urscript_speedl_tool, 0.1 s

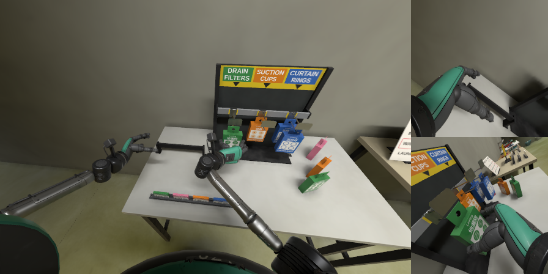R 121 449 438, 12 37 92, 99 -1 -12, 83, tips 15 -3 125, 22 98 127, 6 92 126, -9 40 59, -21 40 53. L -258 464 450, 76 38 52, 57 -1 -82, 96, tips 15 12 123, 24 -105 125, 6 -107 125, -10 -40 66, -21 -39 59. Base. Head 6 43. Camera 653, 0 69 73, 100 0 0

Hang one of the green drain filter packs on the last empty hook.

speedl(in_tool([0.004, 0.001, 0.048, 0.00, 0.00, 0.00]), a=5) # right
rq_move(73) # right
set_thumb([0.000, 0.000, 0.000]) # right
set_index([0.000, 0.000, 0.000]) # right
set_middle([0.000, 0.000, 0.000]) # right
set_ring([0.000, 0.000, 0.000]) # right
set_little([0.000, 0.000, 0.000]) # right
speedl(in_tool([0.000, 0.000, 0.000, 0.00, 0.00, 0.00]), a=5) # left
rq_move(0) # left
set_thumb([0.000, 0.000, 0.000]) # left
set_index([0.000, 0.000, 0.000]) # left
set_middle([0.000, 0.000, 0.000]) # left
set_ring([0.000, 0.000, 0.000]) # left
set_little([0.000, 0.000, 0.000]) # left
set_base([0.000, 0.000, 0.00])
set_head([0.00, 0.00])
